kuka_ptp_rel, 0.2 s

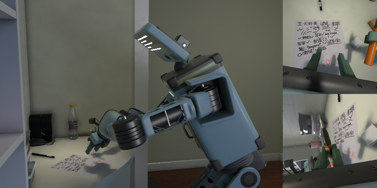R joints 56 40 -45 118 34 -37 -93, 544 -81 110, 66 66 -37, -4 -46 -89, 14. L joints 102 30 -92 107 42 -56 -129, 555 17 74, 51 -40 -76, -62 -78 -1, 44. Torso joints 379. Base. Camera 326 1211 506, -1 -99 -13, -100 1 0

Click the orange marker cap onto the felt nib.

R: PTP_REL {A1 -2.63, A2 1.75, A3 0.02, A4 1.85, A5 -12.70, A6 2.46, A7 -8.99}
R: GRIP(0.3)
L: PTP_REL {A1 2.70, A2 -3.86, A3 -0.18, A4 -4.62, A5 7.69, A6 -0.44, A7 -5.42}
SET_torso({t1 0.8})
